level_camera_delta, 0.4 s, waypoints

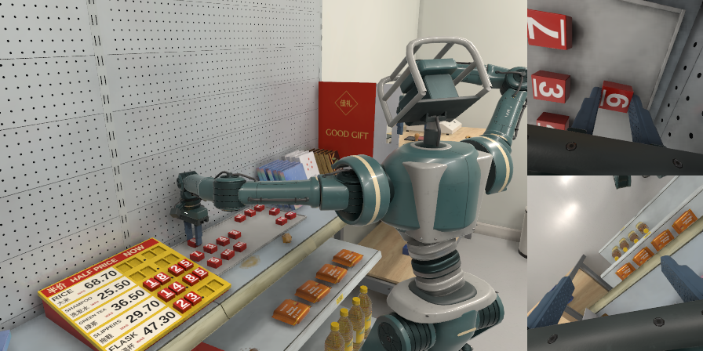R 522 299 1431, 0 100 0, -93 0 -38, 110. L -256 614 1250, 0 100 1, -78 -1 63, 35. Base. Camera 1561, -1 30 95, 100 4 0

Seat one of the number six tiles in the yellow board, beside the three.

R500499500 L510470480499499499490 B500500500
